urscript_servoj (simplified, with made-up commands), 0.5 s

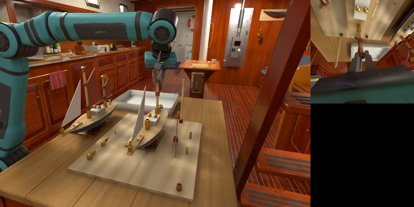R joints -1 15 74 29 99 -104, 776 114 1058, -14 48 -87, -96 -29 0, 16. Base. Camera 895 -596 1224, -17 92 -35, 98 18 2
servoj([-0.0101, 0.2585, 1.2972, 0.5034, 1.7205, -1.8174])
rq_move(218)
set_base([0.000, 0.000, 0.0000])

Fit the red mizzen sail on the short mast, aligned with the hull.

servoj([-0.0097, 0.2536, 1.3954, 0.4973, 1.6380, -1.8633])
rq_move(231)
